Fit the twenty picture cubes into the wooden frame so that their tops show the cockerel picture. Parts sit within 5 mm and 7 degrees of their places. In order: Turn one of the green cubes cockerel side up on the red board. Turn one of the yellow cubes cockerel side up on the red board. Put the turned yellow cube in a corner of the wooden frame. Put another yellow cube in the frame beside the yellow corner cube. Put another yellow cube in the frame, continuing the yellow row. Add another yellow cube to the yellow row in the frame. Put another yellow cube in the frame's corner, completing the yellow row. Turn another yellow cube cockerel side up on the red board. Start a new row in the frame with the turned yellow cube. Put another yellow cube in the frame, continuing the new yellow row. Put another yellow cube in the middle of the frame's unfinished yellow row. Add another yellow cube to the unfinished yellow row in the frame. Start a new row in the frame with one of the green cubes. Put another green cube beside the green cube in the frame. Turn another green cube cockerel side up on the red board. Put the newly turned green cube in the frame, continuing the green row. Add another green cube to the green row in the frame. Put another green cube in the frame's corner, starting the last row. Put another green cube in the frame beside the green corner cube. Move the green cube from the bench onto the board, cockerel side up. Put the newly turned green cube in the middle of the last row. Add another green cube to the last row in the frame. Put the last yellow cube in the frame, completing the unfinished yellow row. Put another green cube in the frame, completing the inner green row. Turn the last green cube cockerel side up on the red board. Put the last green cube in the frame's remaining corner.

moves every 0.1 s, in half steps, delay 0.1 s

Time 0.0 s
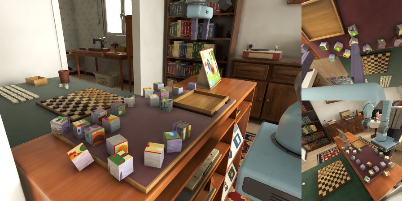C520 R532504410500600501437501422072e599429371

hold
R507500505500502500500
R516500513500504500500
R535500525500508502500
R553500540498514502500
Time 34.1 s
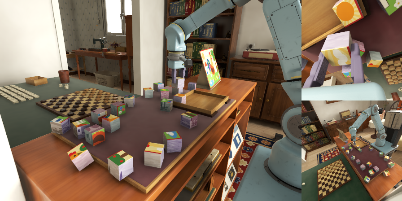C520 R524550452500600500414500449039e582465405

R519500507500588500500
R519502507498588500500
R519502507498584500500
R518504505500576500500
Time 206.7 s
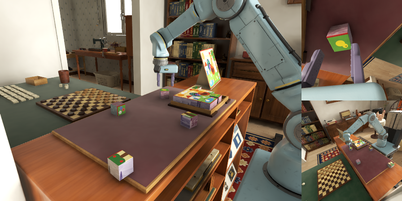C520 R508558466500600500400500497052e557477408

hold
hold
R502508502
R502518502500498500500
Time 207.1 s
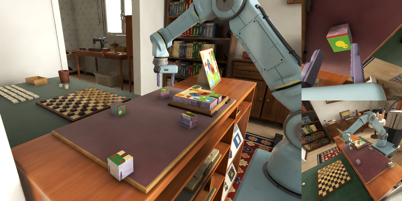C520 R508558466500600500400500497052e557477408

R502532502
R500540502
R500536502
R500524500500500500480
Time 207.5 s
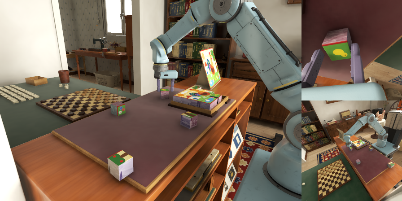C520 R509565466500600500400500496052e556479409

R502512498
R504504501
hold
hold
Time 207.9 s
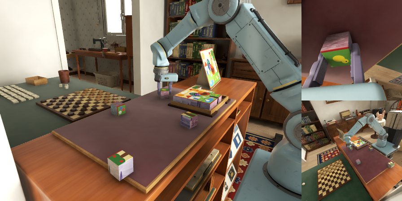C520 R509568466500600500400500496039e555480410

hold
hold
R500500500500500500490
hold
hold
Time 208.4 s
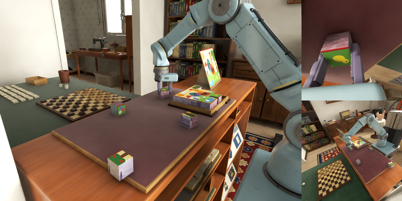C520 R509568467500600500400500496039e555480410

R500490500
R500478498
R500462498
R502452498500498500500
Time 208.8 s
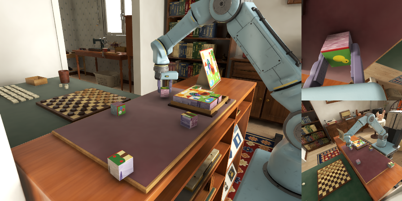C520 R509565466500600500400500496039e556479410

R521446495500490500500
R546448489500482500500
R574458479500472500500
R595468474500462500500
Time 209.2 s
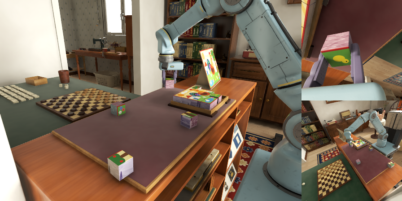C520 R516553464500600500401500486039e562473406

R607476472500458500500
R614482468500454500500
R614490466500454500500
R614496468500456498500
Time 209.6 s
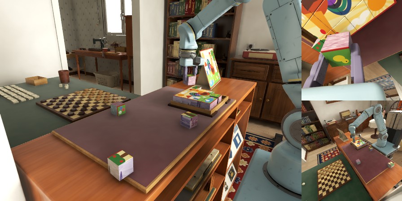C520 R540549458499600500411499455039e578463397

R614502468500456498500
R608508470500456500500
R591514475500462500500
R572518480500472498500
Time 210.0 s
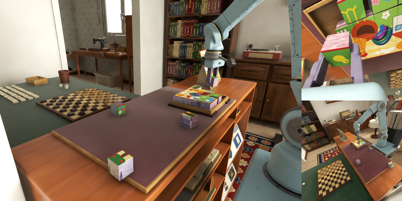C520 R564550451499600500430500428039e591458387

R544516488500484498500
R521512495500492500500
hold
R500502500
